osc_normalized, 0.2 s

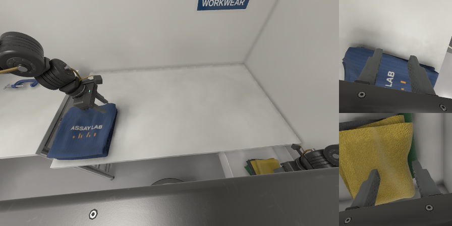R 197 -618 733, 0 2 -100, 1 -100 -2, 52. L 494 261 1012, 14 -26 -96, -99 -1 -14, 41. Base. Head -5 55. Camera 122 -6 1455, 57 -5 -82, -9 -100 0

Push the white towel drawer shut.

[0.014, -0.001, 0.134, -0.012, -0.001, 0.000, 0.00, 0.000, 0.000, 0.000, 0.000, 0.000, 0.000, 0.25, 0.000, 0.000, 0.000, 0.000, 0.000]
